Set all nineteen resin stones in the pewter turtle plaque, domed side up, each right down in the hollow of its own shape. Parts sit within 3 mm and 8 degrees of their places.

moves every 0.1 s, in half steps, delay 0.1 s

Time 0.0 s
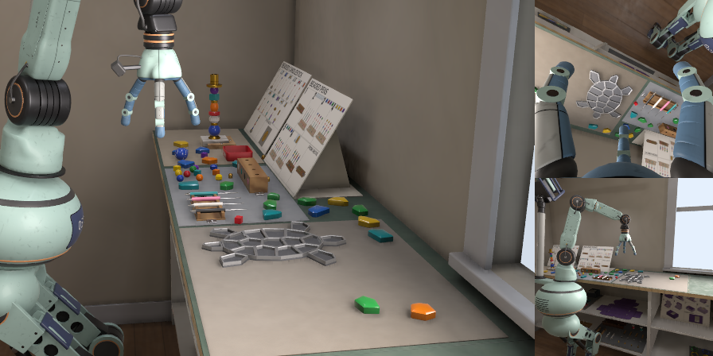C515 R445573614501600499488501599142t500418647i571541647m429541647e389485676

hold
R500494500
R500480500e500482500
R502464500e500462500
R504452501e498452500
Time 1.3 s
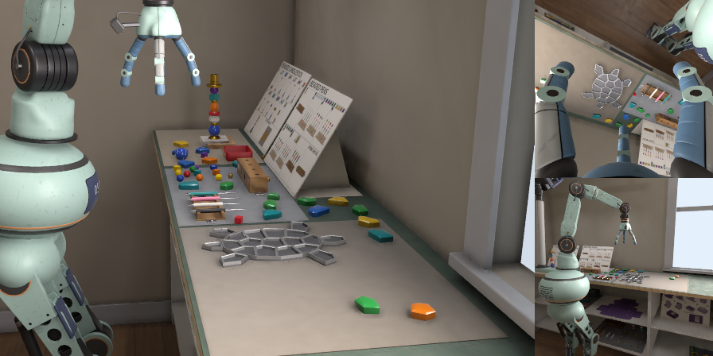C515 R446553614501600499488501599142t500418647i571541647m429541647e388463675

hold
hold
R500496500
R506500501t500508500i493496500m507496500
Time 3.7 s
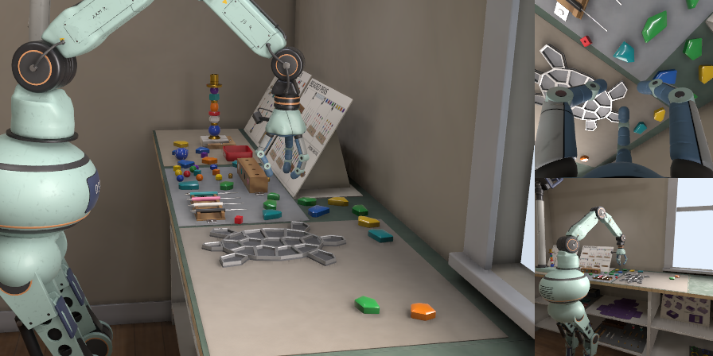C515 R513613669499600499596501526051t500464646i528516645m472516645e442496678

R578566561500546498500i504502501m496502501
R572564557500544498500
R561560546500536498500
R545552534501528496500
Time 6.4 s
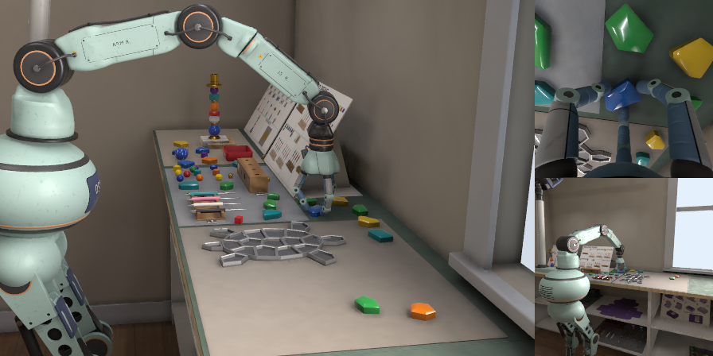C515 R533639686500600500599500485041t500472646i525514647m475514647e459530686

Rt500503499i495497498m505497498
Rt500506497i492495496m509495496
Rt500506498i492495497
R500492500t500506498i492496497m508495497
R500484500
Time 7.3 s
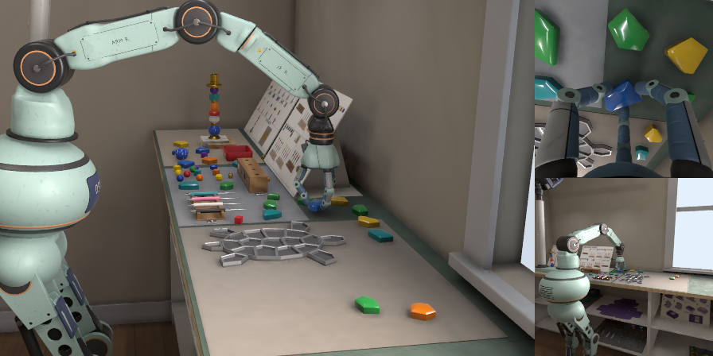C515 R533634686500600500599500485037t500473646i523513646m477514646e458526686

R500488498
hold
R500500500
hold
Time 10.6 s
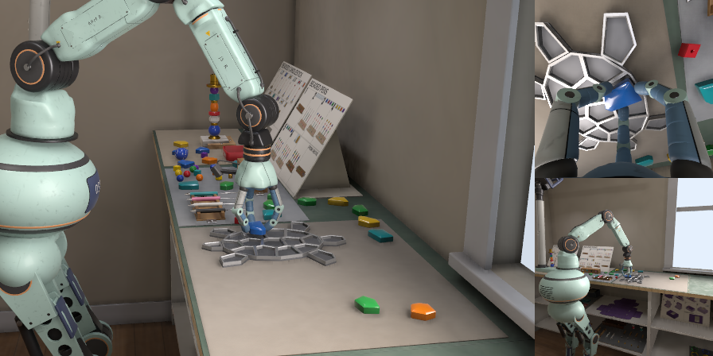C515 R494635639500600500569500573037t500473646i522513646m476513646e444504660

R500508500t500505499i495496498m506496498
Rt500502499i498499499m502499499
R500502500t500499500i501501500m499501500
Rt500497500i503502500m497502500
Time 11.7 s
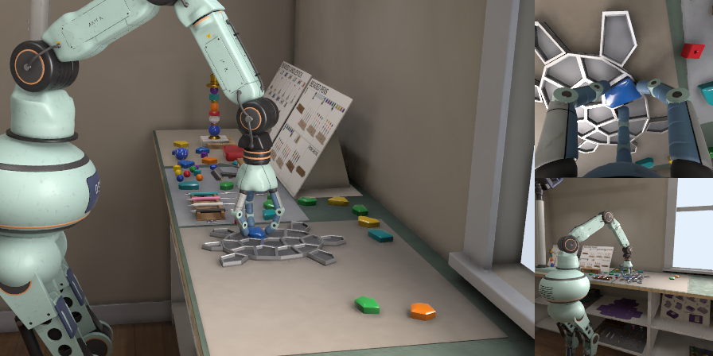C515 R494636639500600500569500573045t500469646i526514646m474515646e445505660

R500470506500498500500
R503454528500492500500i501501500
R508446551500484500500i499500500m501500500
R511462579500476500500i501501500m500501500
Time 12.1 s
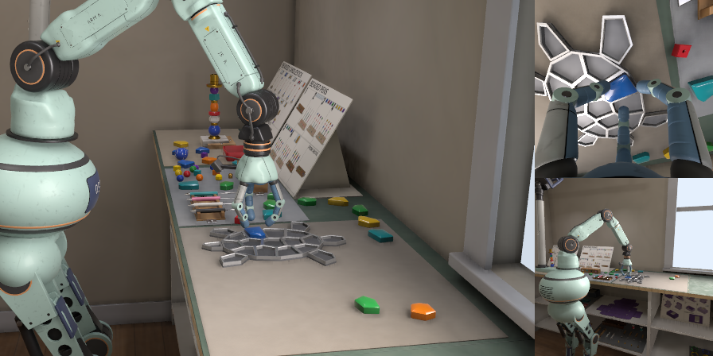C515 R494630641500600500567500575045t500469646i526515646m474515646e443501662

R514486600500470500500m500501500
R515498613500466500500m500500501
R516498615500464500500m500499500
R516500615502464500500
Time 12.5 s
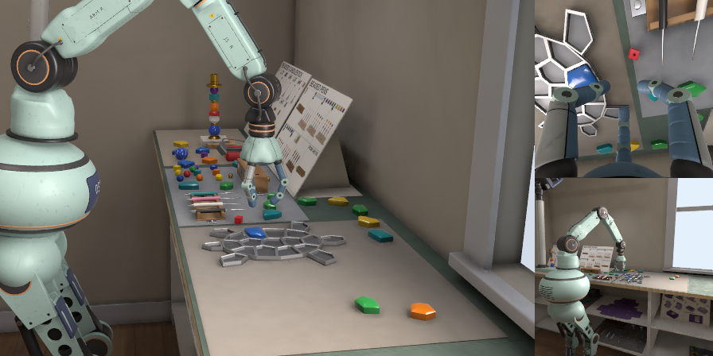C515 R497625661500600500549500587046t500469646i526515646m474516647e442496674

R516500615502464500500
R516500615502464500500
R515500615500466498500m500501500
R515506613500466498500
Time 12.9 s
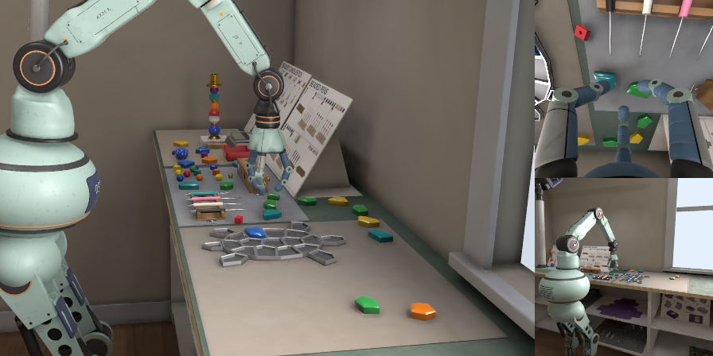C515 R501625687499600500524500597045t500469646i527515646m474515646e443497687

R514512609502468500500
R513520588502472500500
R509526564502480500500
R503522536502490500500
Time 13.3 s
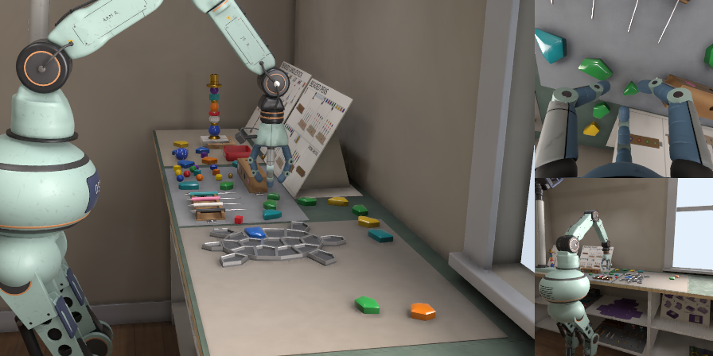C515 R504627710500600500500500600045t500469646i527515646m474515647e445501699

R503512513500496498500
R501504502
hold
hold
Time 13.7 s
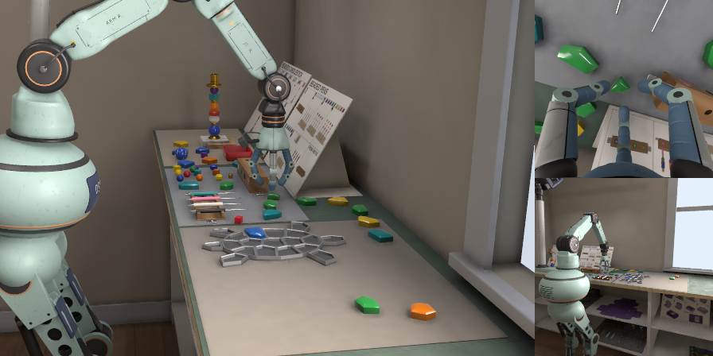C515 R504631714500600500495500600045t500469646i527515646m474515647e446504702

hold
hold
R503514497500502500500t500504500i496498500m504497500
R505528495500504500500
R505534497t500504500i496498500
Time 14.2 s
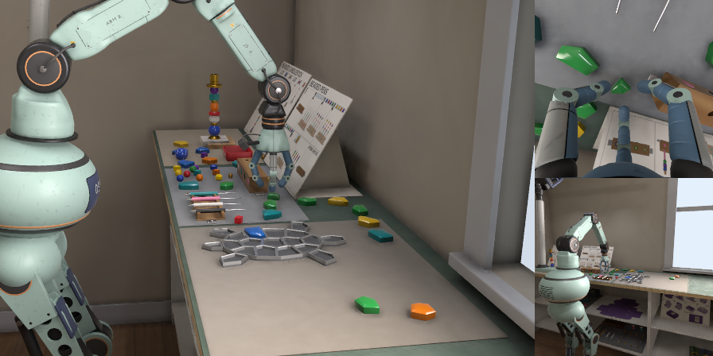C515 R505633714500600500497500600042t500471646i525515646m475515647e447505702

R502532499t500501500i499499500
R500522500t500504499i494497498m506497498
R500512500t500501500i498499499m502499499
R500506500t500504499i494497498m506497498
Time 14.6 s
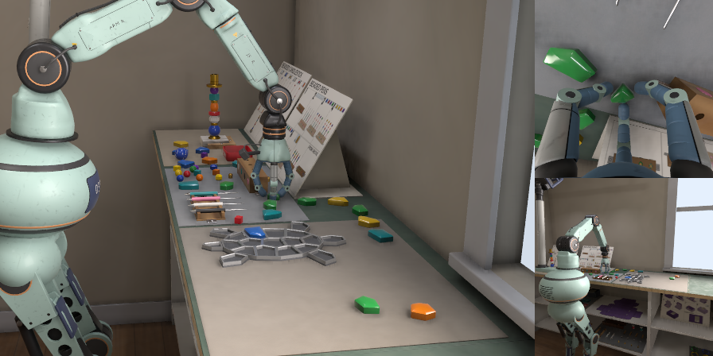C515 R505638714500600500497500600033t500475646i521512646m480512646e450509702

Rt500500501i500499500m501500500
Rt500503499i496497499m504497499
Rt500503499i497498499m503498499
Rt500505498i495497498m505497498
Rt500504499i495498498m505497498
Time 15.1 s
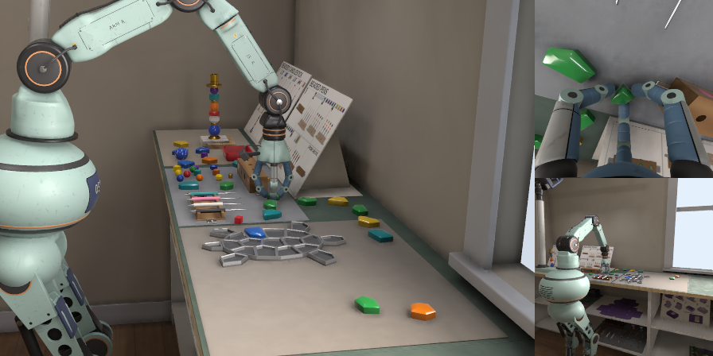C515 R505639714500600500497500600025t500477645i517510645m484509645e450510702

Ri496498499
R500498500t500503500i496498499
R500492500m504498499
R500486500t500503499
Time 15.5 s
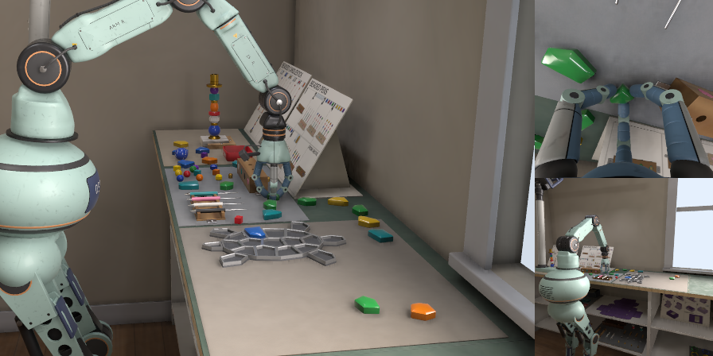C515 R505639714500600500497500600021t500480645i516509644m485508644e450510702

R500476500
R500470500
R500472500
R500480500
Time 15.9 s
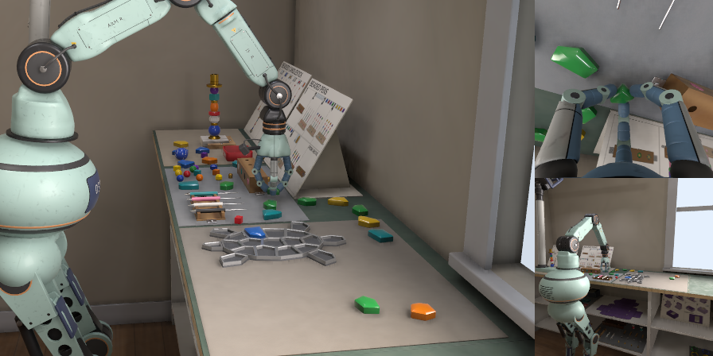C515 R505634714501600500497500600021t500480645i516509645m485508645e448506702

R500488500i496498498
hold
hold
Rm505498498
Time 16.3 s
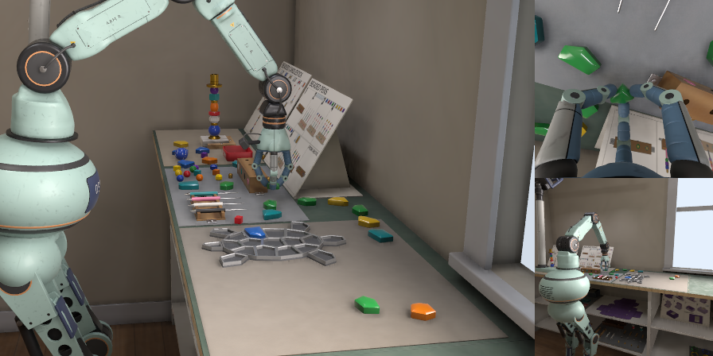C515 R505631714500600500497500600021t500480645i516509644m485508645e447505701

R500498498500502500500i496498499
R498488491500506500500
R492478482500516500500
R484472457500536500500
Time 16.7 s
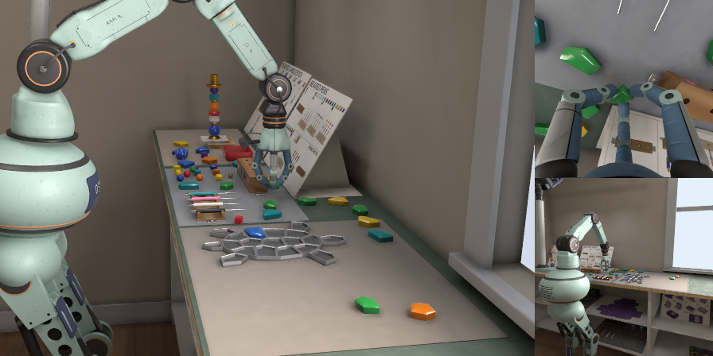C515 R505630713500600500499500600021t500480645i516509645m485509645e447504701

R476472430500556502500
R471482410500570502500i495498498
R465494401500580500500
R464500398500584500500
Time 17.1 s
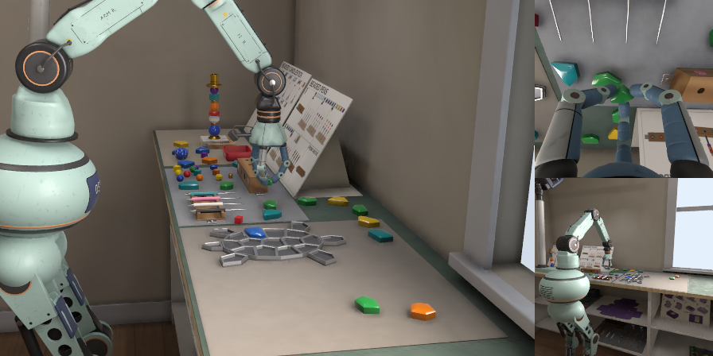C515 R500625699500600500536500593021t500480645i516509645m485509645e443497694

R464500396500584502500
R466500399500582502500
R466500399498582501500
R466500399498582501500m504497498
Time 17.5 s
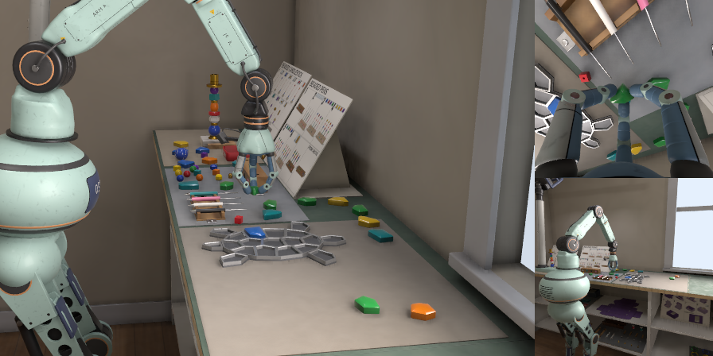C515 R493625677500600501584500554021t500480645i516509645m485509645e440493682

R465500401498582501500
R466500399498584500500
R466500399498582500500m504498498
R466500399500582502500
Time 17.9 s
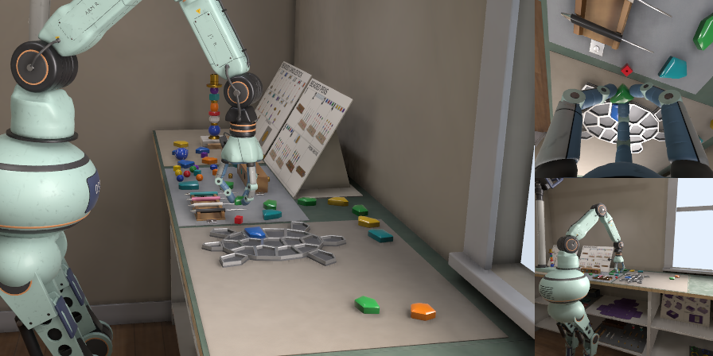C515 R485625655500600500600500494021t500480645i516509645m485508645e437491670

R465502401500582502500
R465508401498580500500
R468514403498576500500
R473526419498566501500
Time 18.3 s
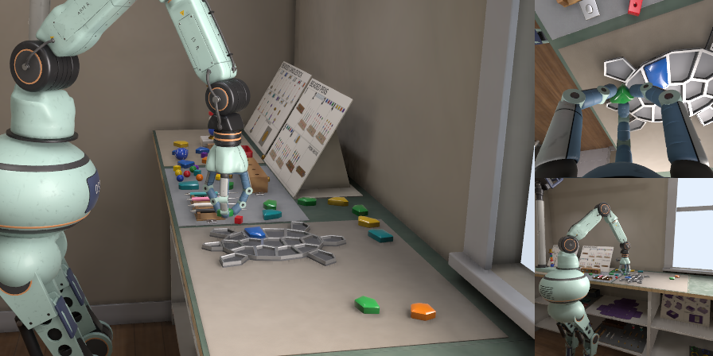C515 R477626633500600501578500437021t500480645i516509645m485508645e434492658

R480534439498550501500
R489528468498528500500
R495516488500512500500
R499508498
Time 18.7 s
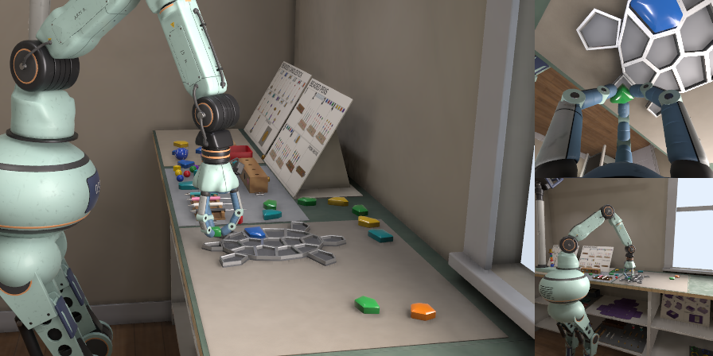C515 R473632619500600500549500413021t500480645i516509645m485508645e434497649

hold
hold
hold
hold
R500504500
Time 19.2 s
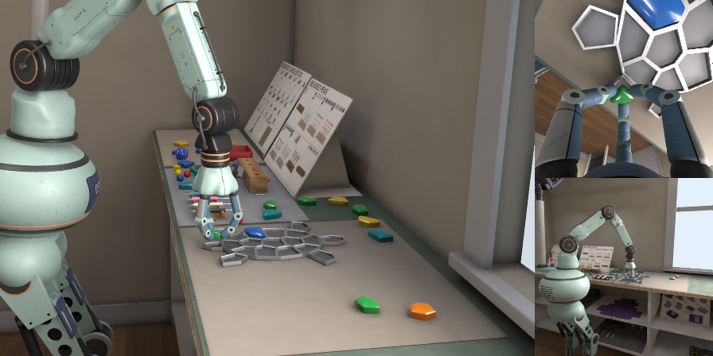C515 R473633619500600500548500412021t500480645i516509645m485508645e434498648

R500510502500498500500
R500512502m505499498
R500510500
R500510500
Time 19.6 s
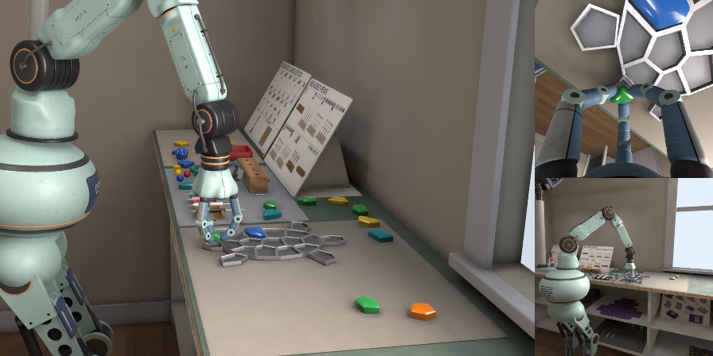C515 R473635619500600500548500413021t500480645i516509645m485509645e435499648

R500510500t500502499i497498498m503499498
Rt500501500i499499500m501499500
R500502500t500499500i501501500m499500500
Rt500497500i503502500m497502500
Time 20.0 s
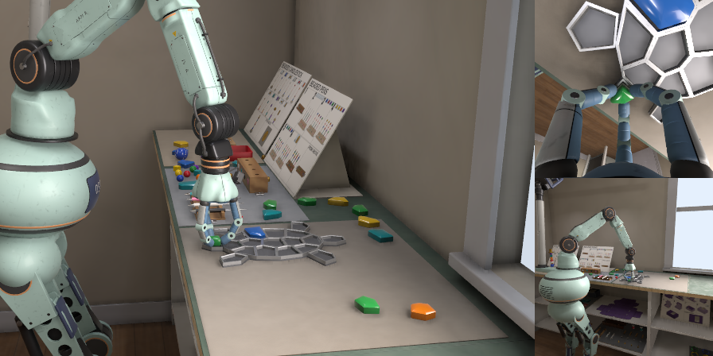C515 R473636619500600500549500413022t500480645i516509645m485509645e436500647

R500500500t500497500
hold
Rt500498501i503502501m496502501
Rt500498501i503502501m496502501
Rt500498501m496502502
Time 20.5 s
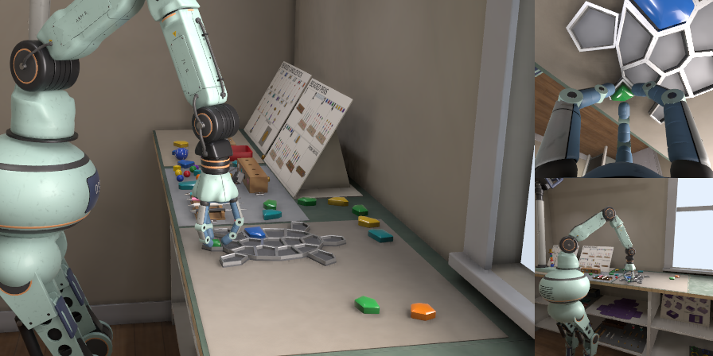C515 R473636619500600500549500413028t500477645i519511645m482511645e436500647

Ri502501501
Rt500499500i502501501m498501501
R500498500t500499500
R500486502
R499470506
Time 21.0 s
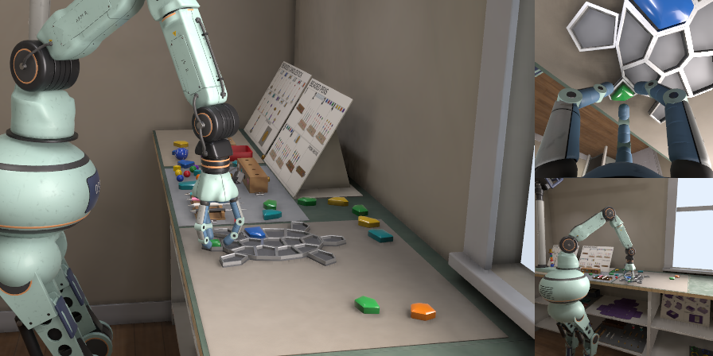C515 R473636619500600500549500413036t500474646i522513647m478513647e436500647

R498452526500494500500
R495446552500490500500t500494500i505503500m494503500
R491462584500484500500t500485500i513508500m487507500
R490486605500480500500
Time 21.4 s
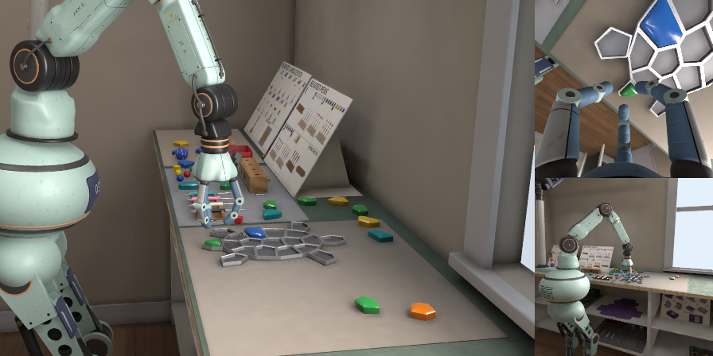C515 R472626627500600500553500415041t500471646i524514647m475514647e432492653

R489496617500478500500m491505500
R489500617500478500500
R489500617502478500500
R489500619502476500500
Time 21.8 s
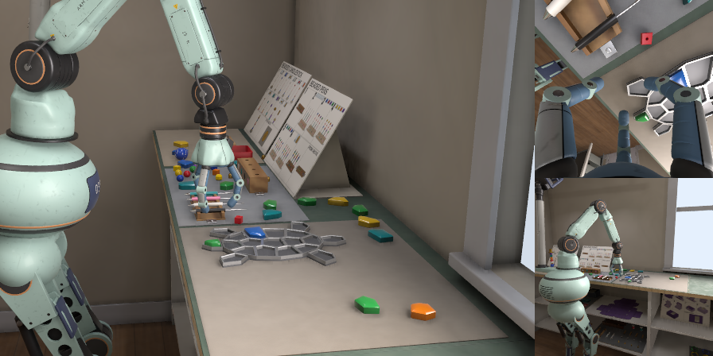C515 R470625652500600499566499425066t500459646i535521647m465520647e431486667

R487500616502478500500
R487500618502478500500
R489500619502478500500
R491500617500478500500
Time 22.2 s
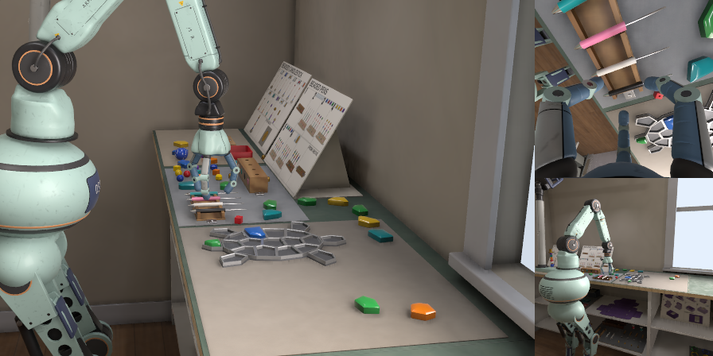C515 R467625678500600500578500438066t500459646i535521647m465520647e431483681

R489500617500476500500
R489500617502476500500
R489500617502478500500
R489500617502478500500
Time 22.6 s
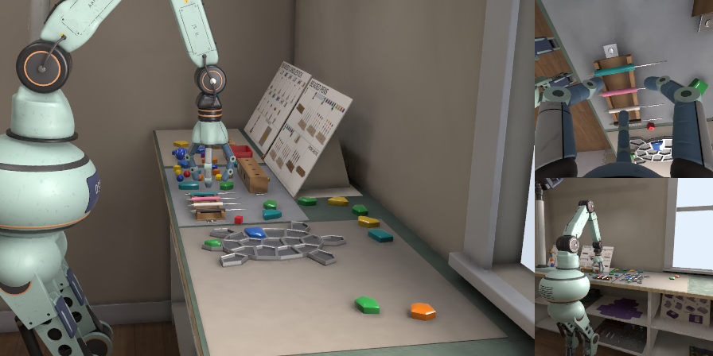C515 R465625704500600499588499452066t500459646i535521647m465520647e429483696

R491500617502478500500
R491500619502478500500
R489500619502478500500
R489500619502476500500
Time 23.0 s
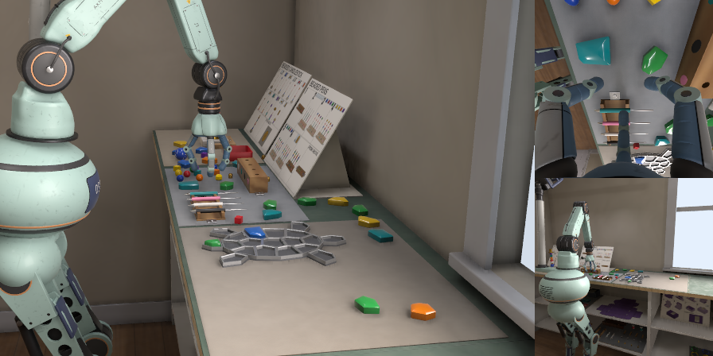C515 R462625730500600499595500468066t500459646i535521647m465520647e427485710

R491500619502476500500
R491500619502478500500
R491500617502478500500
R489500619502478500500
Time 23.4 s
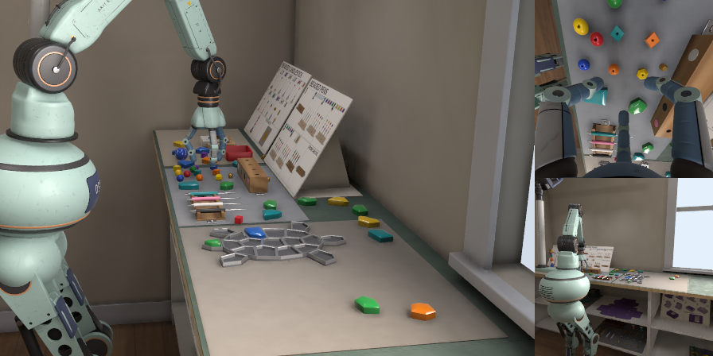C515 R460625756500600499599500484066t500459646i535521647m465520647e425489723

R489500619502478500500
R491500619502476500500
R491502619502476500500
R489502617502478500500
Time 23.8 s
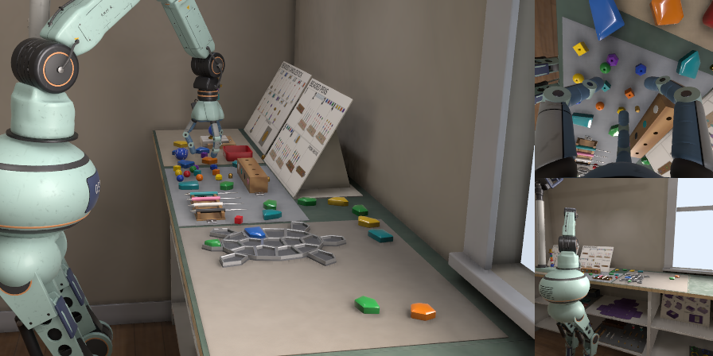C515 R458625782500600499600500502066t500459646i535521647m465520647e422496736

R489506619502478499500
R490512613502478499500
R491520595500482500500
R493526568500486500500
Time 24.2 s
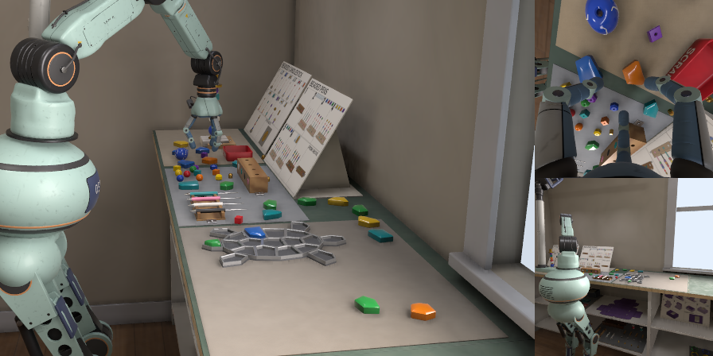C515 R455627807500600500598500518066t500459646i535521647m465520647e419507749

R498522541
R500512515
hold
R500502498
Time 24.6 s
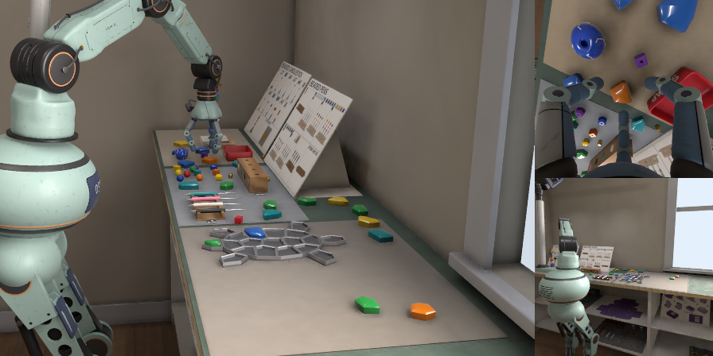C515 R454631815500600499597500523066t500459646i535521647m465520647e418516755

R500502500
hold
hold
hold
R501502496500506500500t500504500i496497500m505498500
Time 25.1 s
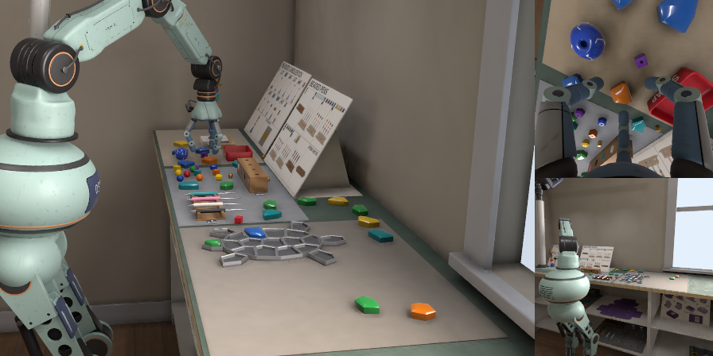C515 R454631815500600500597500523066t500459646i535521647m465520647e418516755

R502504490500514500500
R506508483500528500500t500504500i496497500m504498500
R508512477500538500500i497498499m503498499
R505510481500534500500t500506499i492496498m507495498
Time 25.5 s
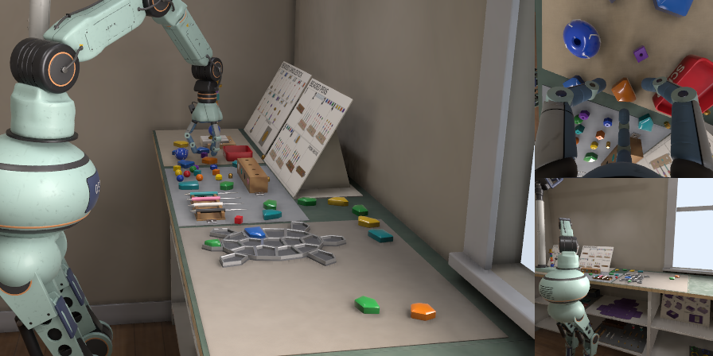C515 R455632812500600500600500508058t500463646i532518647m469518647e419515754

R503508488500522500500t500502500i497499500m503498500
R501516496500510500500t500505499i494497499m506496499
R500528498t500500501i500500501m500500501
R500526500t500504499i496497499m504498499
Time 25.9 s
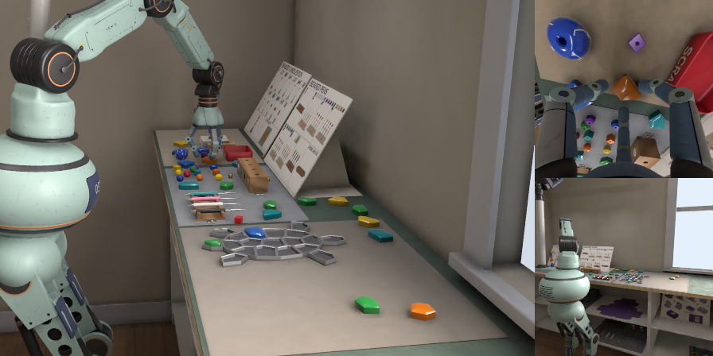C515 R456635810500600500600500493047t500467646i527516646m474515646e420516754

R500518500t500500501i499499500m501500500
R500508500t500504499i494497499m506497499
Rt500508501i498499501m502499501
Rt500504500i498499501m502499501
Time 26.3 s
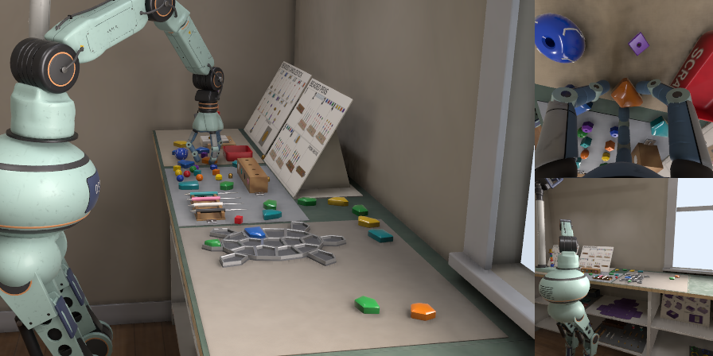C515 R456639810500600500600500493041t500470646i523514645m477514645e421518755

Rt500503501i498499501m502499501
Ri499500500m501499500
Rt500504499i497498499m504498499
Rt500507498i492496497m508495497
R500500500t500507497
R500494500t500507498i492495497m508495497
R500486500
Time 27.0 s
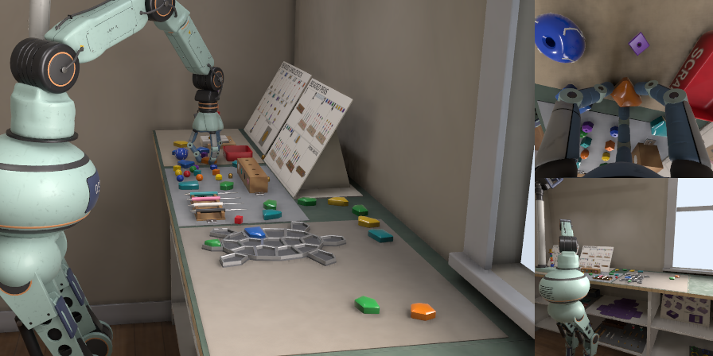C515 R456639810500600500600500493034t500475646i522513646m479513646e421518755

R500476500
R500470500
R500472500
R500478500
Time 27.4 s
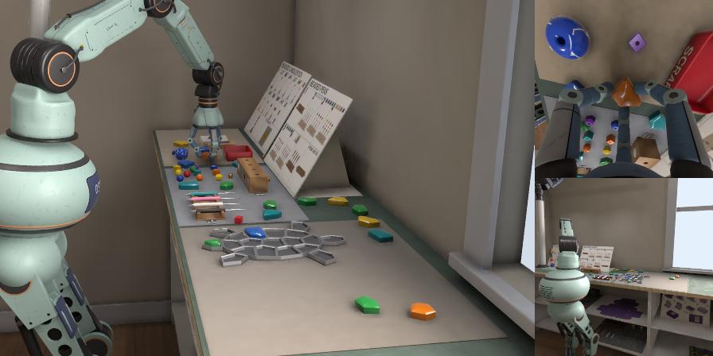C515 R456634810500600500600500493034t500475647i521512646m479513646e420515754

hold
R500498500
hold
hold
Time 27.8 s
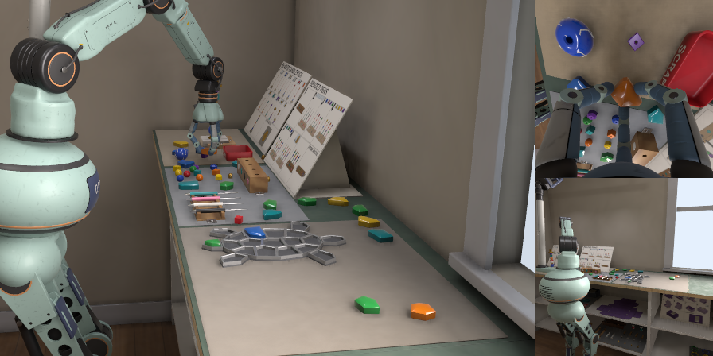C515 R456631810500600500600500493034t500475647i521512646m479513646e420513753

R502488492500496500500
R504476476500492500500
R509470447500482500500
R517472418500470500500
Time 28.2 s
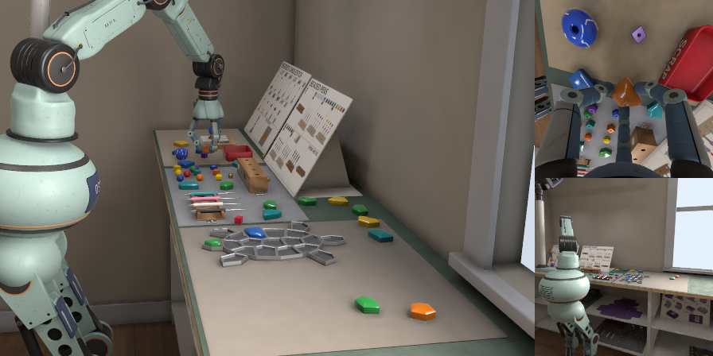C515 R457628806500600500600500498034t500475647i521512646m479513646e420510751

R522482396500462500500
R523494384500458500500
R524500380500456502500
R523500382500456502500
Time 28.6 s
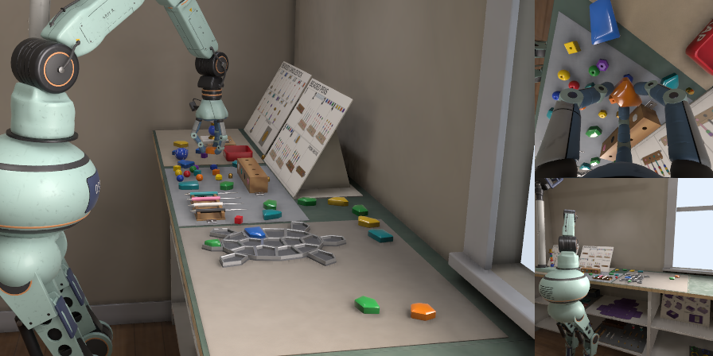C515 R461625783500600501596500527034t500475647i521512646m479513646e423499739

R525500383500456500500
R527500383498458500500
R530500382498456500500
R529500384498456500500
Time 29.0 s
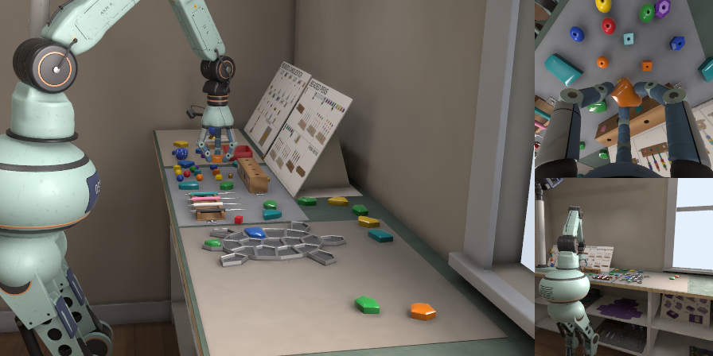C515 R467625757500600501583500556034t500475647i521512646m479513646e427492726

R531500384500456500500i492497498
R533500385500456500500
R537500386498456500500
R539498384498456500500
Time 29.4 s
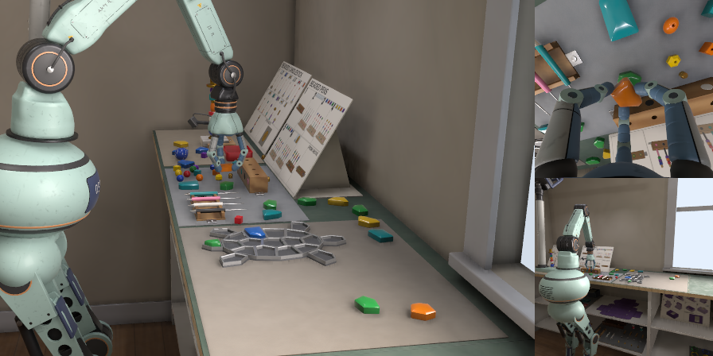C515 R474625732500600501560499580034t500475647i521513646m479513646e431489713

R539500386498456500500
R539500386498456500500
R542500389500456500500
R545500387500456500500
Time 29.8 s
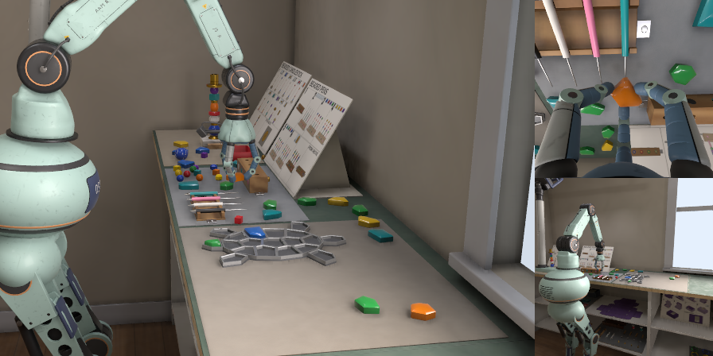C515 R483625707500600501531499595034t500475647i521513646m479513646e435489699

R545500387498456500500
R544500389498456500500i493495497m508496497
R547502388498456500500
R546500390500456500500
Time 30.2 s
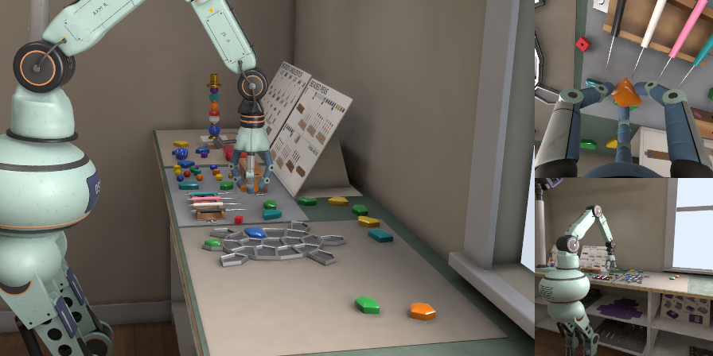C515 R492625682500600501499499600034t500475647i521513646m479513646e440492686

R547500388500456500500
R549500388499456498500
R549500388499456498500
R548502390498456500500
